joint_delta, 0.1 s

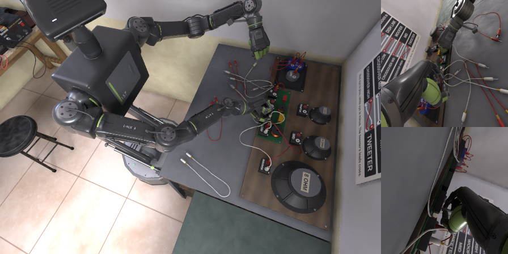R joints 71 -9 -93 50 -4 -35 13, 685 147 46, 90 -23 -37, 25 97 3, 0, tips 14 37 105, 18 56 109, 7 45 63, -10 43 56, -22 42 51. L joints 50 51 -16 76 83 -90 -54, 539 395 130, 15 2 -99, -52 85 -6, 4, tips 17 -33 107, 18 -61 108, 7 -43 74, -10 -40 66, -21 -40 59. Torso joints 303. Base. Camera 567 -359 807, -24 40 -88, 93 36 -9

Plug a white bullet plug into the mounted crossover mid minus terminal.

R488493498486487506509500t505516491i504482488m500500500r500500500l500500500 L501499499498500500499499t500501500i500500500m500500499l500500500 B500500500
